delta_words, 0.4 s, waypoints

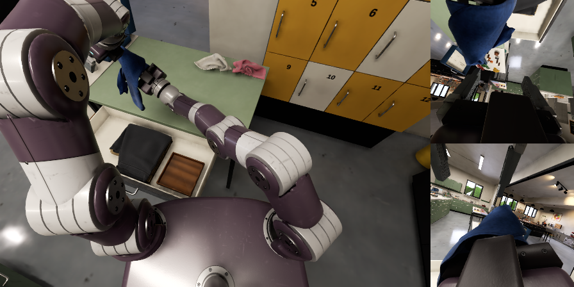R -293 436 576, -76 -37 53, 65 -47 60, 7. L -340 373 516, -55 73 41, -52 8 -85, 92. Base. Head 0 60. Camera 969, 0 87 50, 100 0 0

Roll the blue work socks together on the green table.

R right 0 open 1 L right 47 up 20 away 41 cw 3 tipleft 7 close 1 B500500500
